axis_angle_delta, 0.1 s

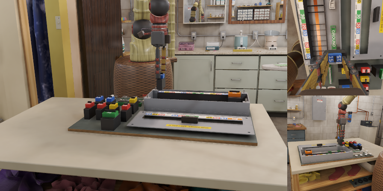R 592 -2 179, 0 -1 -100, 92 -39 1, 39. Camera 1852 -234 410, -96 12 -25, 13 99 -3

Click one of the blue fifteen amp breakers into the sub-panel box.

position: 0.7 6.9 0.0; rotation: 0.99 -0.01 0.11 0.6; gripper: 3.0
